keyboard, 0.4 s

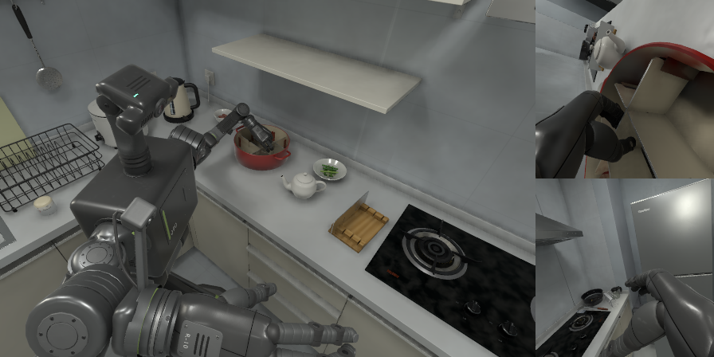R 49 332 148, 76 50 42, 63 -39 -67, 96, tips 15 -12 123, 21 106 124, 4 106 125, -13 107 122, -28 104 102. L 25 849 1190, 43 88 20, -55 8 83, 10, tips 15 -34 125, 21 -59 126, 4 -60 125, -9 -38 58, -21 -38 54. Base. Camera 907, 2 66 75, 100 -3 0

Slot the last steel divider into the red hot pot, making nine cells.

L> d7 r70 s9
